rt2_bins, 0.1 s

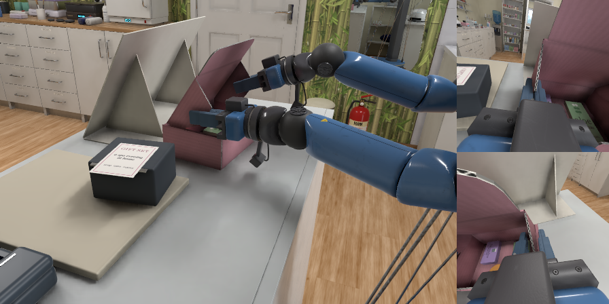R 585 8 126, 89 23 -39, 25 -97 1, 24. L 539 214 109, 97 22 -9, 22 -97 -1, 6. Base. Camera 19 720 381, 58 -68 -44, -75 -66 3

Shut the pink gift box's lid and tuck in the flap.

0 121 126 131 128 128 128 189 128 128 128 128 128 128 255 128 128 128
